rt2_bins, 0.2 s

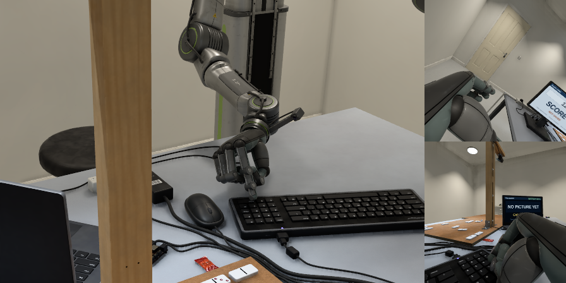R 718 -622 46, 70 -30 -65, 8 -87 49, 0, tips 25 53 96, 21 57 148, 7 51 88, -11 48 79, -26 46 71. L 687 373 251, 35 -89 -28, -93 -35 -5, 114, tips 18 13 147, 25 -124 148, 5 -124 149, -15 -125 145, -33 -123 122. Camera 1577 -1309 636, -76 52 -40, 55 83 3

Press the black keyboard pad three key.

0 128 128 128 128 128 128 255 128 128 128 128 128 128 128 128 128 128 128 128 128 128 128 128 128 128 128 128 128 0 128 128 128 128 128 128 128 128 128 128 128 128 128 128 128
